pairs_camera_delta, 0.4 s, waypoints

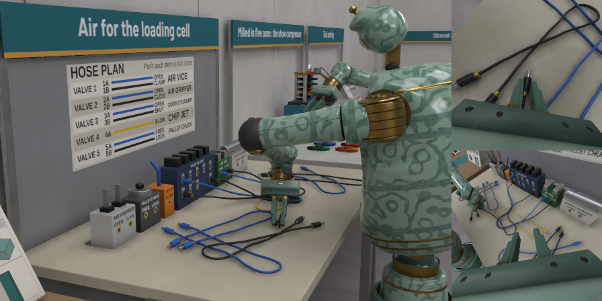R 311 -145 2045, -65 71 -26, -52 -16 84, 28. L 152 204 1592, -11 91 -40, -98 -4 18, 14. Base. Camera 532, 0 -98 -20

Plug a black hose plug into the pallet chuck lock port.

R: position x=+0 y=+0 z=+0 | L: position x=-6 y=-20 z=-4 rotation rx=+0.4 ry=+0.0 rz=-0.2 grip=-7 | base forward=+0 left=+0 turn_left=+0.0
